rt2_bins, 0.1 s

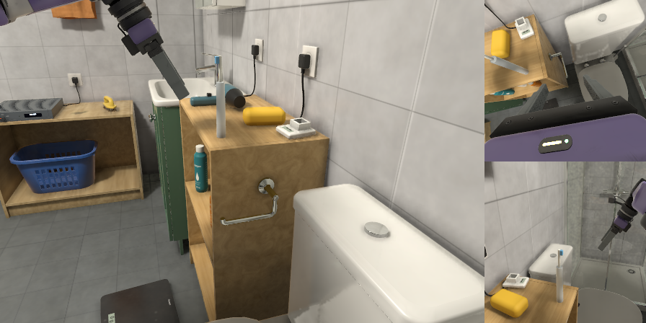R 419 -456 191, 24 -42 -87, -90 -44 -4, 84. Camera -236 -721 318, 90 17 -40, 19 -98 1

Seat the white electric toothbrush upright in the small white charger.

0 147 131 123 123 128 135 70
